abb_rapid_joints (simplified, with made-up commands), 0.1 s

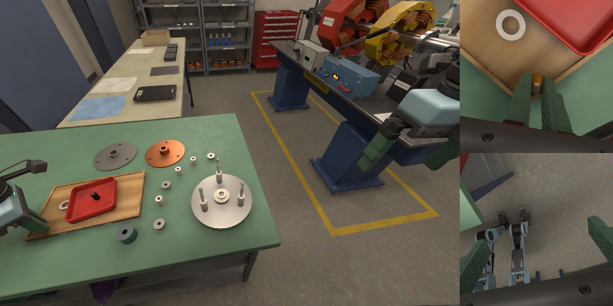R joints 130 64 -74 122 -68 111 -117, 376 -300 232, -1 0 -100, 0 -100 0, 110. L joints 119 89 -99 119 -93 85 -12, 376 452 33, 0 0 -100, -68 -73 0, 12. Torso joints 420. Base. Camera 189 -3 450, 71 -2 -70, -3 -100 0
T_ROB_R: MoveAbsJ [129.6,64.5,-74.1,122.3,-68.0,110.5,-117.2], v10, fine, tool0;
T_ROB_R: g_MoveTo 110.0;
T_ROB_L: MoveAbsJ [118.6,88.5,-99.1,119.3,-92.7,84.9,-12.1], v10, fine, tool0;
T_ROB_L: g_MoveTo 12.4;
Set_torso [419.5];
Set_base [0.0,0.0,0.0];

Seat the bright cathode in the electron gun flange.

T_ROB_L: MoveAbsJ [118.9,88.6,-98.7,119.4,-92.3,85.6,-12.4], v20, fine, tool0;
T_ROB_L: g_MoveTo 0.4;
Set_base [-0.1,0.0,0.0];
